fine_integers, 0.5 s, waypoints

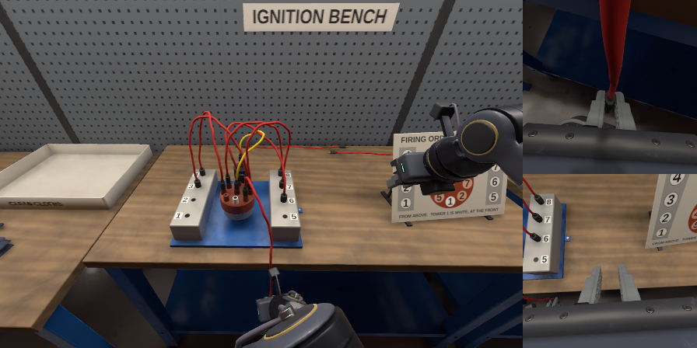R 426 -300 1135, 58 -2 -81, 2 -100 4, 23. L 360 -27 714, 51 17 -84, 23 -97 -6, 13. Base. Camera 59 -1 1433, 80 1 -60, 1 -100 0
42649,-30023,113541,29598,523,9492,2269,35963,-2694,71393,-28837,-3084,-8323,1283,0,0,0

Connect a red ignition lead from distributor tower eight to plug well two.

42632,-29987,113563,29595,522,9500,2269,34259,-480,79194,-29729,-34,-6479,20,7,13,-6
